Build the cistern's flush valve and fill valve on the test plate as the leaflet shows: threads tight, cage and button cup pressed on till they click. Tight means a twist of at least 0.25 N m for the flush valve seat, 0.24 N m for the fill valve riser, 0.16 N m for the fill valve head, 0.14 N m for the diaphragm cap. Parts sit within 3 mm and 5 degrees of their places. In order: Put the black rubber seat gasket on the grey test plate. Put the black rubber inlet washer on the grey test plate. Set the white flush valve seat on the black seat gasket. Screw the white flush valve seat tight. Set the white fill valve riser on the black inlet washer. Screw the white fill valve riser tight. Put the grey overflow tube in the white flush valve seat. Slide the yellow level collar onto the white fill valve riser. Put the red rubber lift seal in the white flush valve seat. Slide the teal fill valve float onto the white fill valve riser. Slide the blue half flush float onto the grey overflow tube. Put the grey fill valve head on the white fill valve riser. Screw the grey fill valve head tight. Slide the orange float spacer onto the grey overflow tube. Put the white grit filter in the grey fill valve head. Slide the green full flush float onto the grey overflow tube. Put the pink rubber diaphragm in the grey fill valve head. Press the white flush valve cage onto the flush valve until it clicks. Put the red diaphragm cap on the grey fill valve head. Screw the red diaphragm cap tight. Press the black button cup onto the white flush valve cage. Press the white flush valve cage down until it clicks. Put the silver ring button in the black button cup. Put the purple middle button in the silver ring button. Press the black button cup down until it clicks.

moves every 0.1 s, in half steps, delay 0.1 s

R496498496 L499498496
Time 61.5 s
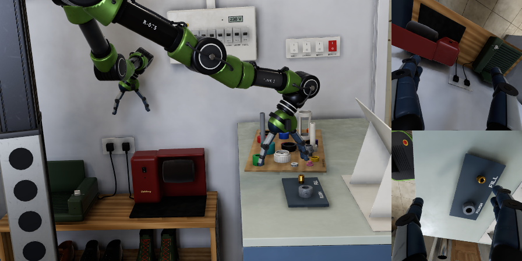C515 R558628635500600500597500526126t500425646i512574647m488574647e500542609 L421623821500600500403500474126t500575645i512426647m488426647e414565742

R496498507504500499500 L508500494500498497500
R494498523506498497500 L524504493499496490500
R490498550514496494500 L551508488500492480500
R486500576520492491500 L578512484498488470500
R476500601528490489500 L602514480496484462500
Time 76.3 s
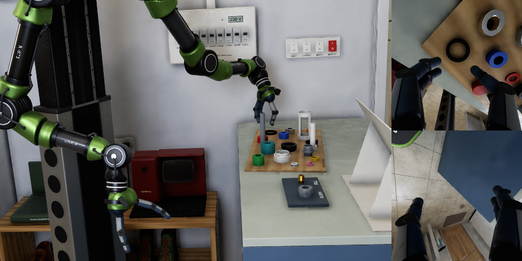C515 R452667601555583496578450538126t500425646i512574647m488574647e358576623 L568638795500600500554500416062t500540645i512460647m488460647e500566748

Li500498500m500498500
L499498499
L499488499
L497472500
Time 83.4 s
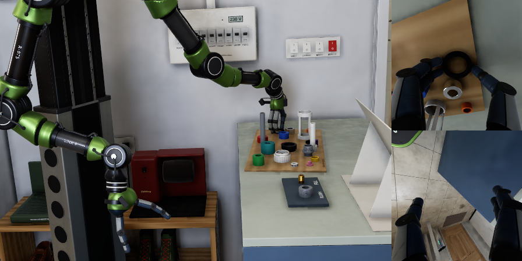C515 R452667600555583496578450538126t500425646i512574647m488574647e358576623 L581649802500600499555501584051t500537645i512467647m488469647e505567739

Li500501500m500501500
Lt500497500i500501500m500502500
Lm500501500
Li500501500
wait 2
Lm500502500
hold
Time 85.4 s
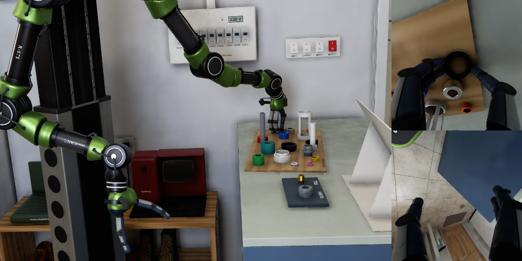C515 R452667600555583496578450538126t500425646i512574647m488574647e358576623 L581649802500600499555501584049t500536645i512469646m488470646e505567739

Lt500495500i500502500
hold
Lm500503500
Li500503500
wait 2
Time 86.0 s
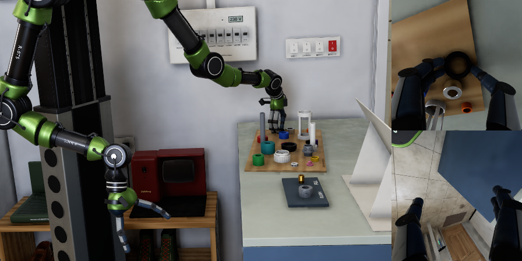C515 R452667600555583496578450538126t500425646i512574647m488574647e358576623 L581649802500600499555501584048t500535645i512469646m488471647e505567739

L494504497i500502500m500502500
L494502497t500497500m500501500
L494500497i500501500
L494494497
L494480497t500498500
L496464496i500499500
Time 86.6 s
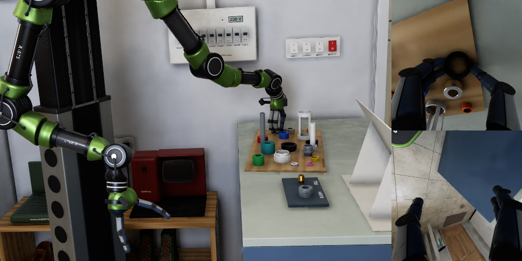C515 R453667601555583496578450538126t500425646i512574647m488574647e358576623 L581648802500600498555501584047t500535645i512469647m488471647e505568739

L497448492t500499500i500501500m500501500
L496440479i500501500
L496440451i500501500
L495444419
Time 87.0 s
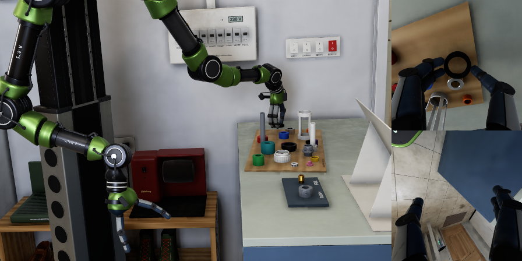C515 R452667601555583496578450538126t500425646i512574647m488574647e358576623 L581640799500600498554501584048t500535645i512469647m488470647e502570736

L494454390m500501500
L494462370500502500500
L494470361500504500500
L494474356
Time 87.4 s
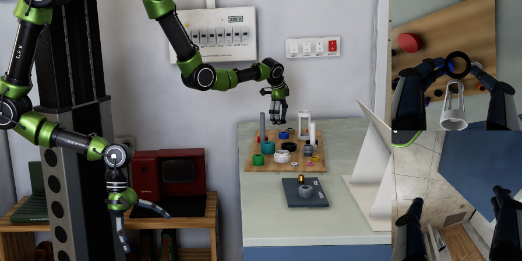C515 R453667600555583496578450538126t500425646i512574647m488574647e358576623 L580634781500600499555501583048t500535645i512469647m488470647e495577725

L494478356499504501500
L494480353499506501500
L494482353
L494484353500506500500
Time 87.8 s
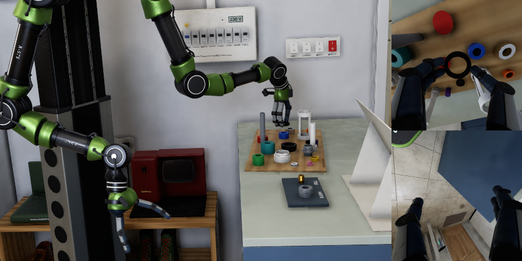C515 R453667600555583496578450538126t500425646i512574647m488574647e358576623 L580631755500600499558501582048t500535645i512469647m488470647e489580716

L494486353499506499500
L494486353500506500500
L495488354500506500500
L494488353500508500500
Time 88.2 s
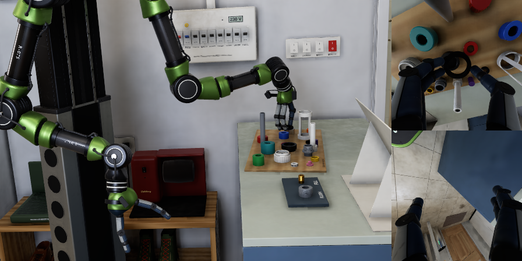C515 R453667600555583496578450538126t500425646i512574647m488574647e358576623 L579629735500600500560500580048t500535645i512469647m488470647e484582709

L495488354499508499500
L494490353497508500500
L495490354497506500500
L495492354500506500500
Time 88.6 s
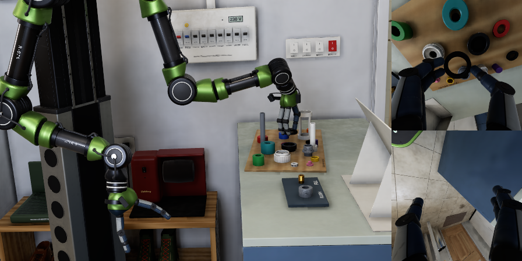C515 R453667600555583496578450538126t500425646i512574647m488574647e358576623 L579627712500600499563500578048t500535645i512469647m488470647e482583705

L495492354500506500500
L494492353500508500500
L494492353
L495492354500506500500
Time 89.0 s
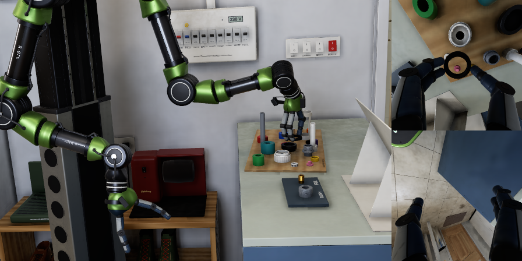C515 R453667600555583496578450538126t500425646i512574647m488574647e358576623 L579626686501600500566500575048t500535645i512469647m488470647e484582700

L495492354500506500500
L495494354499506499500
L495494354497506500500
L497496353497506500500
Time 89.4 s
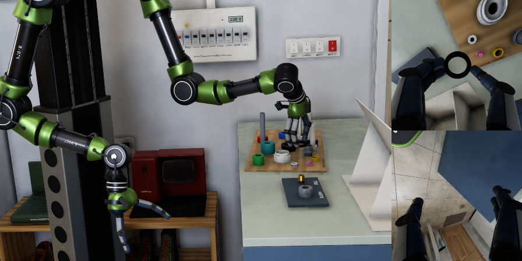C515 R453667600555583496578450538126t500425646i512574647m488574647e358576623 L578626666501600500568499573048t500535645i512469647m488470647e489580692

L497496353499506501500
L497498353
L495500354500504500500
L497502356
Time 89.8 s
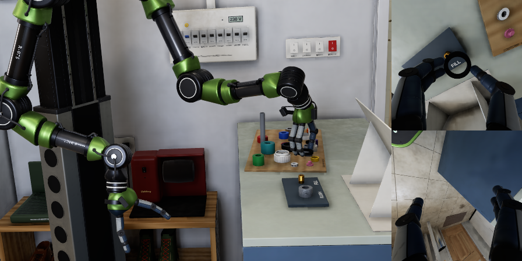C515 R452667600555583496578450538126t500425646i512574647m488574647e358576623 L578626643500600500570500571048t500535645i512469647m488470647e496575681

L497508356
L498514357
L498528371
L500540390
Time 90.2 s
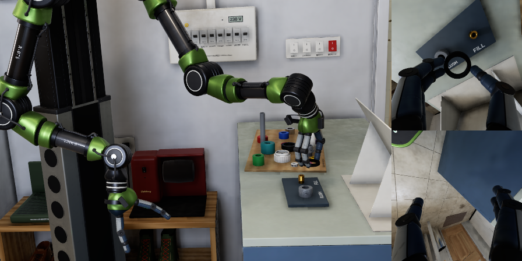C515 R452667600555583496578450538126t500425646i512574647m488574647e358576623 L578628620501600500571499571048t500535645i512469647m488470647e503566667

L498548425
L497546458
L497534483
hold
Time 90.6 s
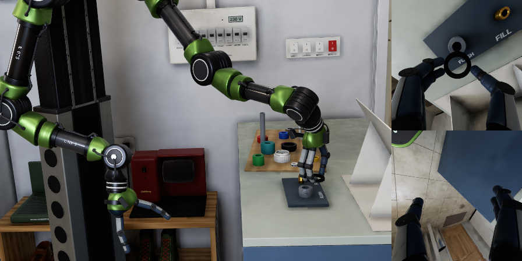C515 R452667600555583496578450538126t500425646i512574647m488574647e358576623 L578636611500600501570499571048t500535645i512469647m488470647e507558658

hold
hold
hold
hold
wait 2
